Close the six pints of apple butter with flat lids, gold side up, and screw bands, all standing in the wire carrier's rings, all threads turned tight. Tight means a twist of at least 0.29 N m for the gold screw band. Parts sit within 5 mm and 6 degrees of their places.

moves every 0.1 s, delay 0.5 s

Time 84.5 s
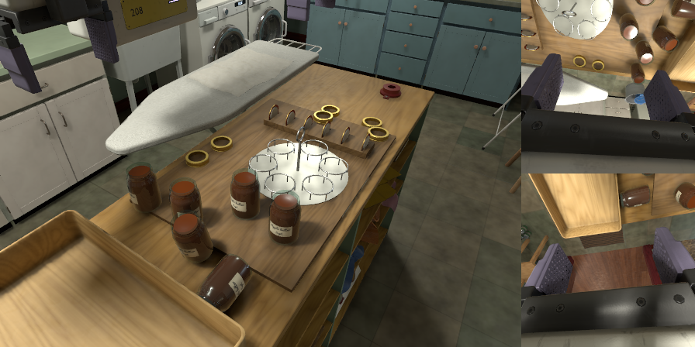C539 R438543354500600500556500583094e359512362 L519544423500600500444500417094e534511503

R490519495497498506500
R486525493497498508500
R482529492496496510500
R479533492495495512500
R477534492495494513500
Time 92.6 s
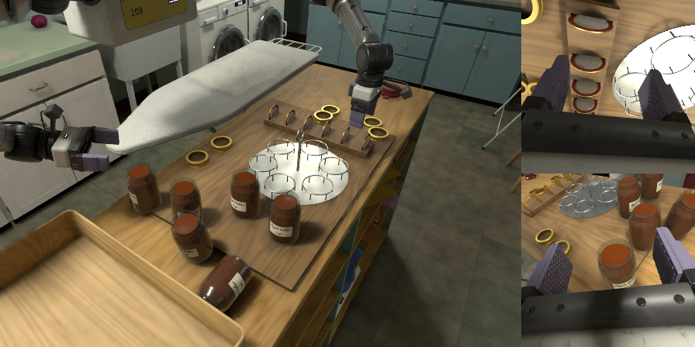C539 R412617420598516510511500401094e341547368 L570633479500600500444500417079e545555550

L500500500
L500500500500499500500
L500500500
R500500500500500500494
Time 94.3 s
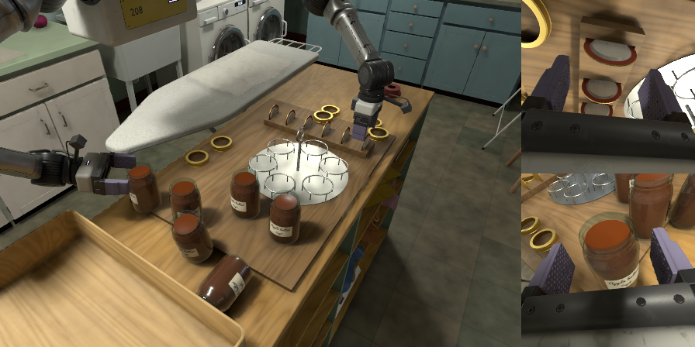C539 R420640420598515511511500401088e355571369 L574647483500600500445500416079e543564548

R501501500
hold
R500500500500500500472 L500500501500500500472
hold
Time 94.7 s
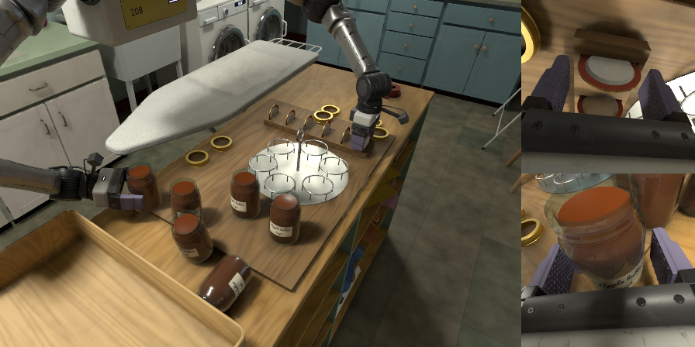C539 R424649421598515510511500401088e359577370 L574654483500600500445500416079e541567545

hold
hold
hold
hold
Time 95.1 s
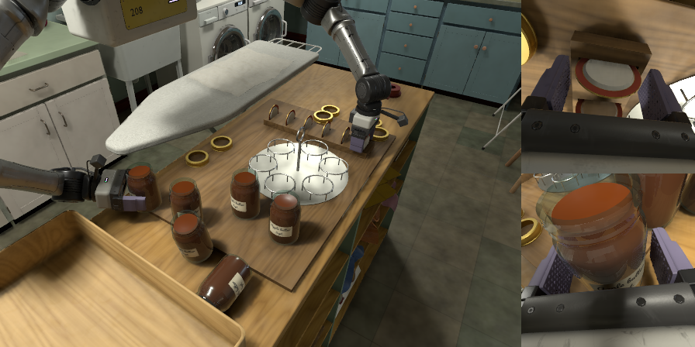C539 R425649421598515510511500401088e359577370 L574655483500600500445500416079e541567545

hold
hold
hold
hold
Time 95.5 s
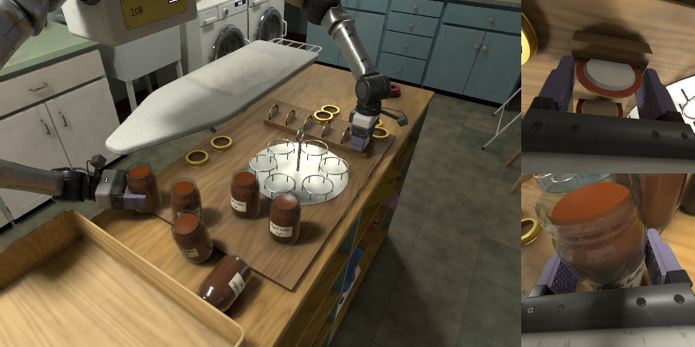C539 R425649421598515510511500401072e359577370 L574655483500600500445500416064e541567545

R499496500 L500497500
R500491501 L500492500
R506483503500501500500 L500484499500500501500
R514476506500502500500 L500476499499499503500
R524470512500505499500 L498468497498496506500
R533468518500507499500 L494464494497493510500
R540468522500508499500e518516502 L486464486496492514500
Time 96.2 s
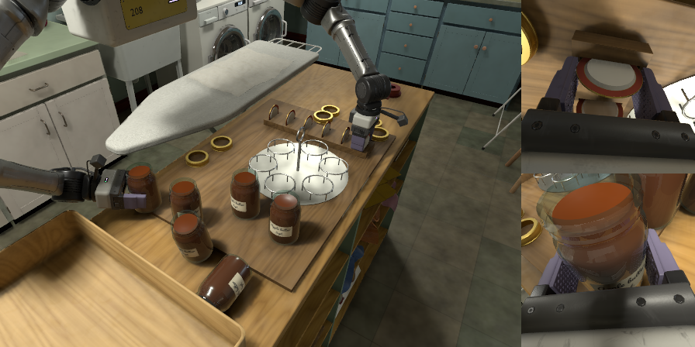C539 R425648421598516510511500401072e359576370 L574654483500600500445500416062e542567546

R543468523500508500500 L481466479496490516500e503490496
R545467523500509500500 L474471471496490518500e502494489
R544468523500509500500 L470474468497490518500
R543470522500509499500 L468475467497490518500
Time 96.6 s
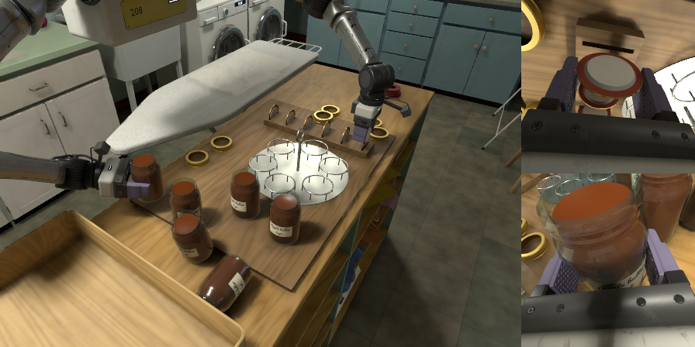C539 R432639425599516505506500400072e359576370 L573644482494600498448495415062e543562550

R543472517500509499500 L468474466498490518500
R544478504500509499500e541519510 L469475466498491519500
R544484490500508499500 L469474465499491519500
R545491474500508499500 L469474466499491519500e498502481
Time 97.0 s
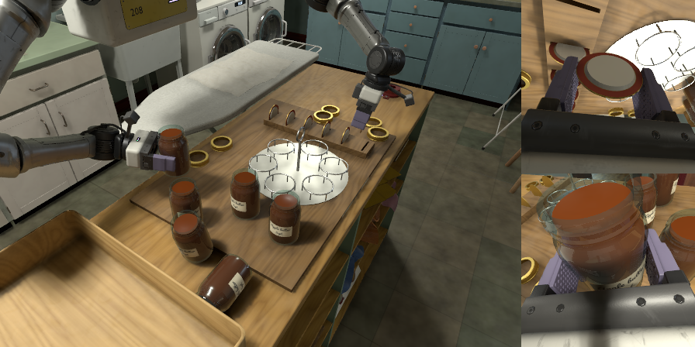C539 R450626434598517493493500400072e371586372 L564630473472595490464480409062e544559546

R544496464500509500500 L469474466500492519500e497501480
R544498459500509500500 L469474466500493519500
R544498459500509499500 L469473466501493519500
R541499460499509499500 L470473467501493519500
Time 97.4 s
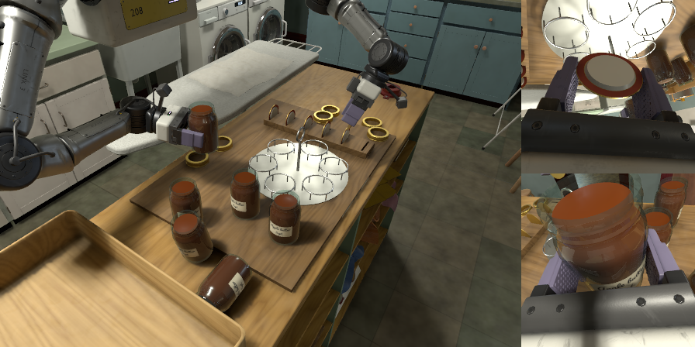C539 R468616439597516480480500402072e387595377 L551620459450585482483470406062e543561539

R537499464499508499500e520493497 L470473467502493519500
R527499473500506499500e516493497 L470474467502494520500
R517499482 L470473466502495520500
R507500491 L470473467503495520500
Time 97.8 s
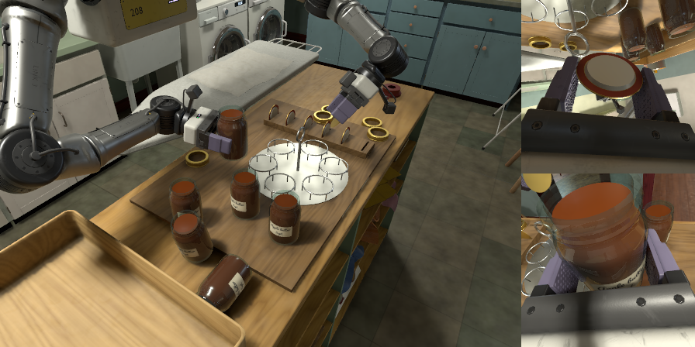C539 R486615425593517469468500405072e396592375 L538609445432569475502468405062e542562530

L470475468503496520500
L468481472503496520500
L467488476503497520500e483522482
L466496481503498520500e479531485
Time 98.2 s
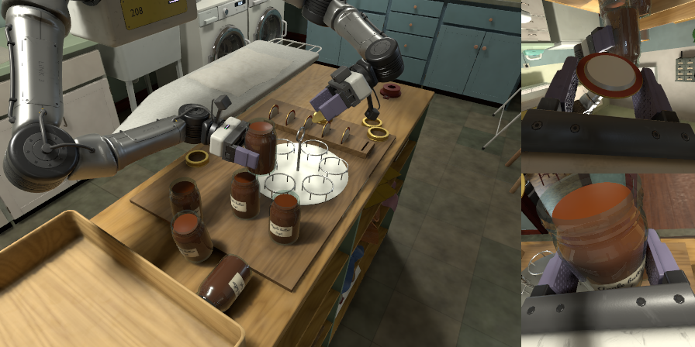C539 R499614413590516460459500409072e402590374 L528599433419551471518473405062e540564523

L466502484503498519500e476535488
L470507488503499516500e477531491
L477508491502499511500e480525493
L487507495501500506500
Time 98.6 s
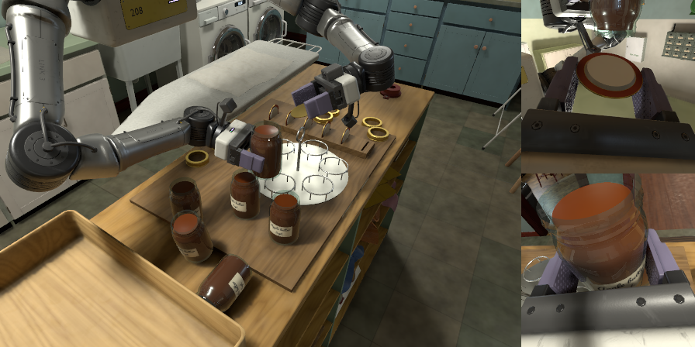C539 R501615411590516459459500409072e403589374 L515589420410528467530484406062e535568513

L493504497
L498502499500500501500
hold
hold
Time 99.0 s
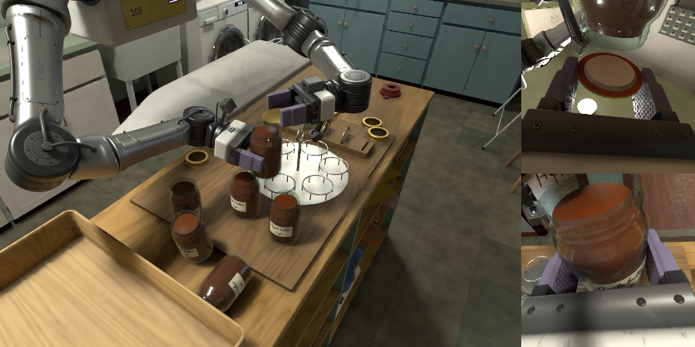C539 R501615411590516459459500409072e403589374 L501589413406505466534497406062e526581508

hold
hold
R500498500499501500500
L500501500
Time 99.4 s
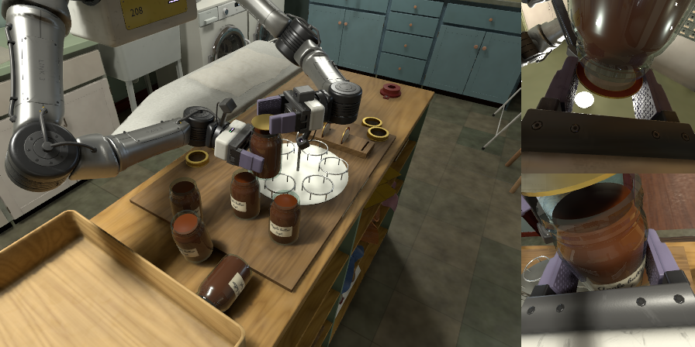C539 R501615411590516459459500409072e403589374 L497591411406499466534500406062e522585507

R501499500 L500503500501500499500
L500505499
L500506499501500500500
L500506500501500500500
L500505500
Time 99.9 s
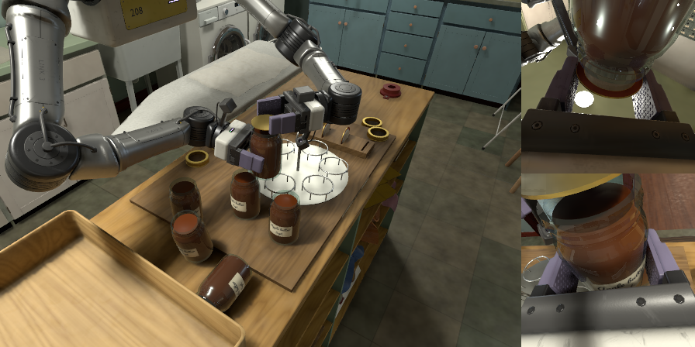C539 R501615411590516458458500409072e403590374 L497591411406499466534500406062e522585507

L500503500500500500511
hold
hold
hold
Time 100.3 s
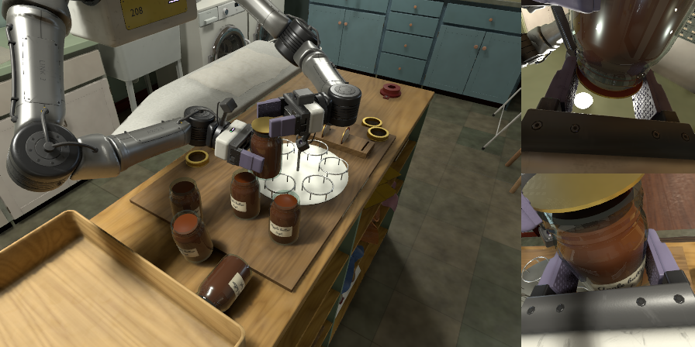C539 R501615411590516458458500409072e403590374 L497593411406500466534501406062e522585506

hold
hold
hold
hold
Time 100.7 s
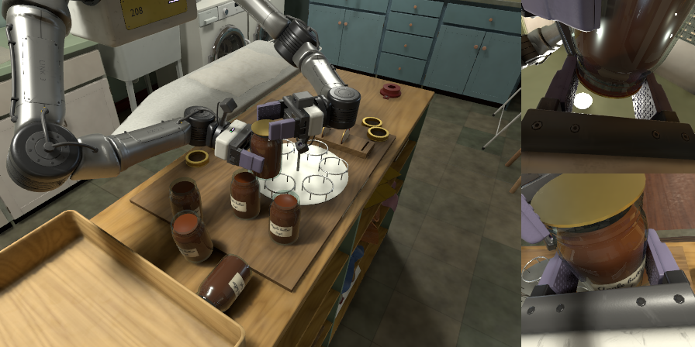C539 R501615411590516458458500409072e403590374 L497594411406500466534501406062e521586506

L503497500500500499500
L507495502500500498500
L516494506501500495500
L523494512502500491500
L524500522504500486500
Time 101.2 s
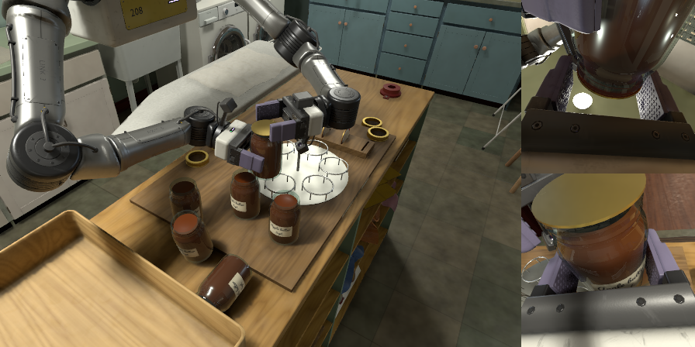C539 R501615411590516458458500409072e403590374 L497594411406500466534502406073e521586506

L518509532505500483500
L505519541505501481500
L493526547505501480509
L486529550505501480500e516494551
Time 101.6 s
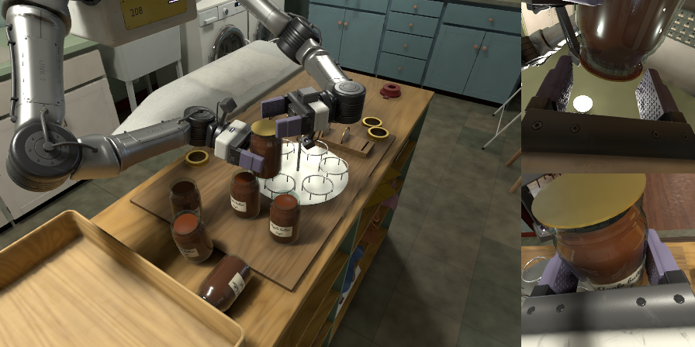C539 R501615411590516458458500409072e403590374 L502592414406507466535500406073e525583509

L484530551505501480500e514491550
L484529551505502480500
L484530550505502481500
L482529546505502481500
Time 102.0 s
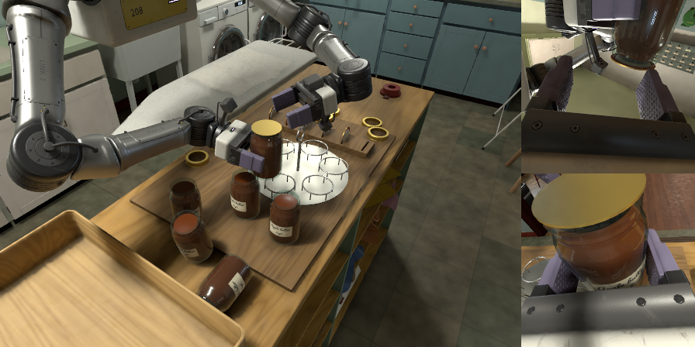C539 R501615411590516458458500409072e403590374 L506597427411530467534498406073e531580520

L478530541506501480500
L470529531506502480500
L463529521506502481500
L456528511506502481500
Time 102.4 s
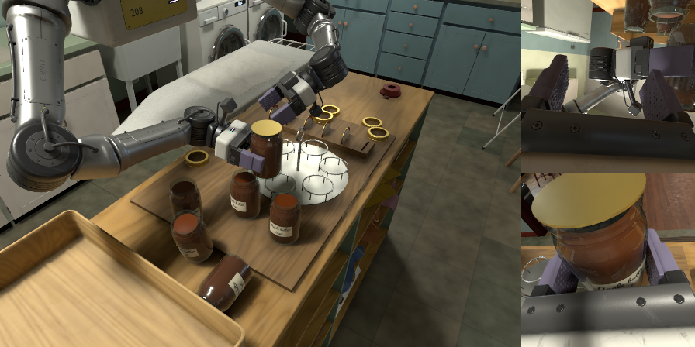C539 R501615411590516458458500409072e403590374 L498611451425560472531495405082e538576545

L452528506506502480500
L451528504506502480500
L451528504506502480500
L452528505506502480500
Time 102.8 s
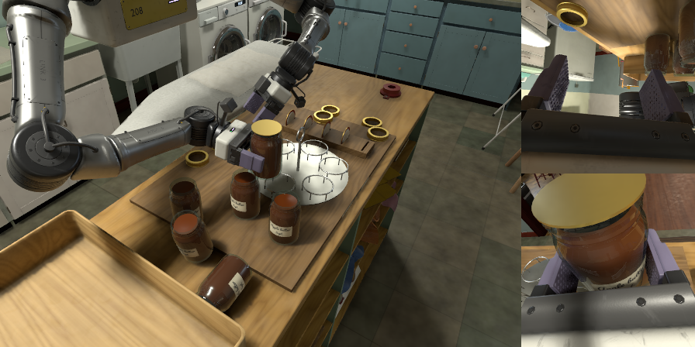C539 R501615411590516458458500409072e403590374 L486624465444580480528495404082e538575551

L454527504506502481500e470526449
L462526504506502482500e466526457
L472523503505502484500e464530472
L483518503504502488500e472524485
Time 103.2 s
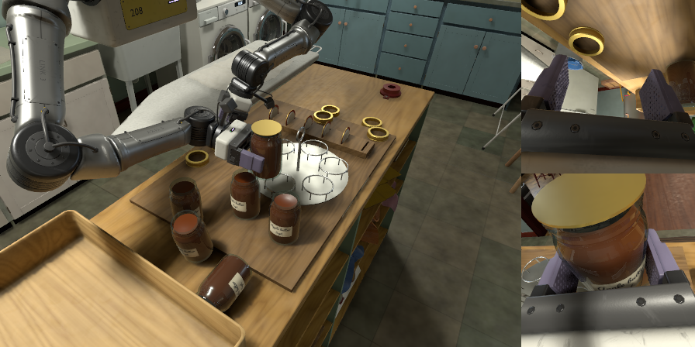C539 R501615411590516458458500409072e403590374 L466635467468594489524497403082e533583535

L492512502503501493500
L500505500501500496500
L501502499
hold
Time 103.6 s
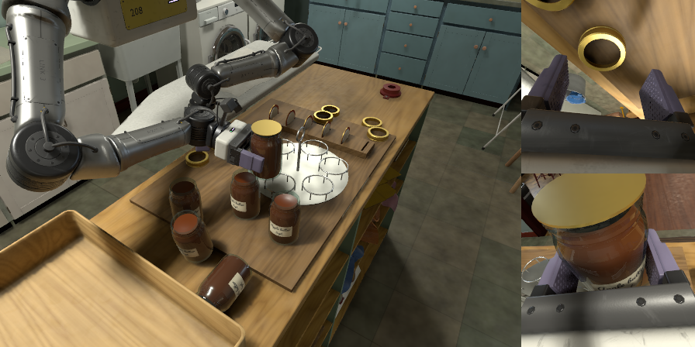C539 R501615411590516458458500409072e403590374 L451645468491600497521499402082e523592520

hold
hold
hold
L501500500
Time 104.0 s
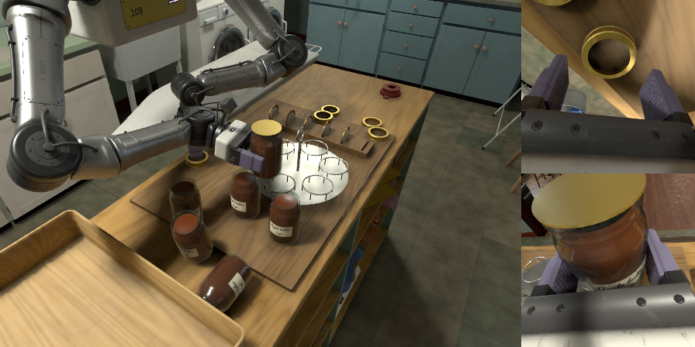C539 R501615411590516458458500409072e403590374 L448649469501600500519500402082e515598515

L502500500
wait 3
L500503499
L500508499e494508507
L500515499e490514513
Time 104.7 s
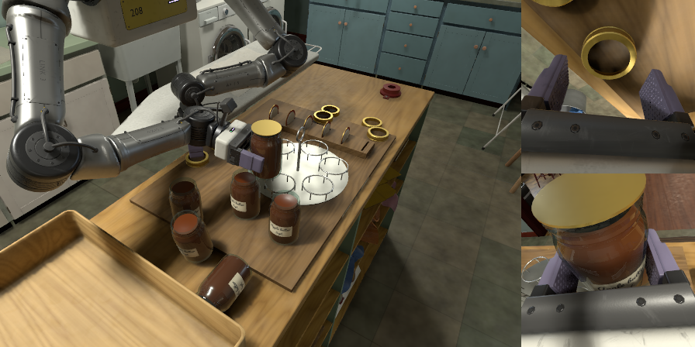C539 R501615411590516458458500409072e403590374 L448649469500600500519500402082e515598516

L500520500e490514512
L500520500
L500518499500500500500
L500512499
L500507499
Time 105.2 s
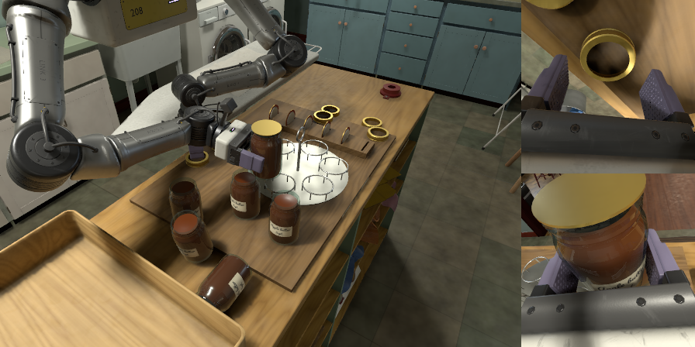C539 R501615411590516458458500409072e403589374 L448652469500600500519500402082e513601518

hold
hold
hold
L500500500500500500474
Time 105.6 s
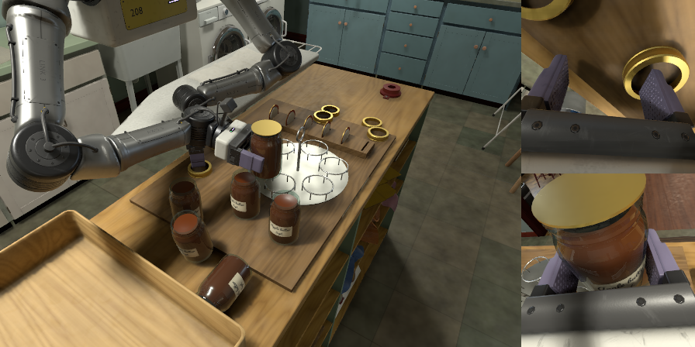C539 R501615411590516458458500409072e403590374 L448660469500600500520500402082e511604520

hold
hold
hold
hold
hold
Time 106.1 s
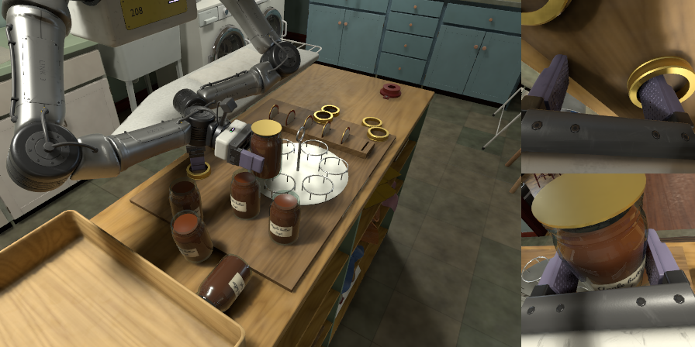C539 R501615411590516458458500409072e403590374 L448661469500600500519500402083e511604520

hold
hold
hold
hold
